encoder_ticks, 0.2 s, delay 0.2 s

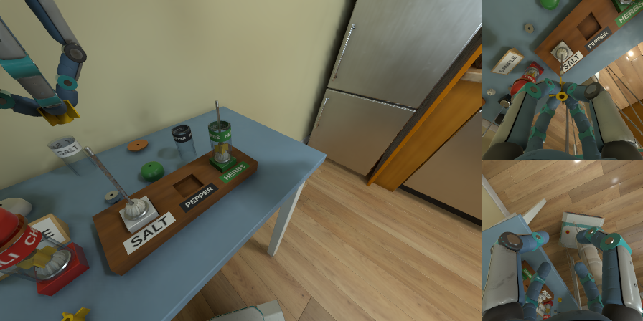R joints 77 110 -70 132 -71 84 76, 296 -414 1124, -1 0 -100, -80 59 1, 49, tips 0 -31 123, 32 0 123, 0 31 123, -32 0 123. L joints 98 51 -87 122 -80 76 34, 350 129 1071, 0 0 -100, 58 -81 0, 8, tips 0 10 123, 11 0 123, 0 -12 123, -11 0 123. Torso joints 530. Base. Head -13 42. Camera 158 -18 1130, 73 -16 -67, -22 -98 0
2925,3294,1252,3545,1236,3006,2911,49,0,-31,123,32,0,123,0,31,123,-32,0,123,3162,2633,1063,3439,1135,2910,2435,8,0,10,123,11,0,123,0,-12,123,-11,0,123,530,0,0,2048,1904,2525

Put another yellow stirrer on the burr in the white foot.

2925,3295,1252,3545,1236,3006,2911,50,0,-31,123,32,0,123,0,32,123,-32,0,123,3135,2617,1043,3439,1095,2892,2447,0,0,-1,117,-5,0,114,0,5,113,5,0,114,530,0,0,2048,1903,2523
